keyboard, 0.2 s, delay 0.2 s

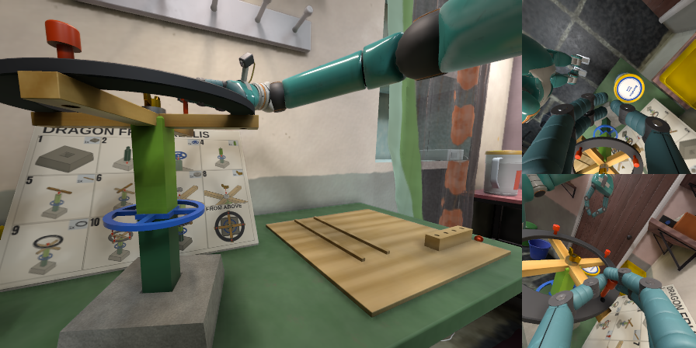R -128 -105 365, -73 17 -66, -64 -51 57, 1, tips 0 -10 145, 12 1 143, -12 15 147. L -297 -144 22, 0 100 0, -83 0 56, 3, tips 0 11 145, 12 -9 146, -12 -9 146. Base. Head -40 6. Camera 229, 0 11 99, 100 0 0

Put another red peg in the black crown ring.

R> a4 f4 w2 k1 l1 x1
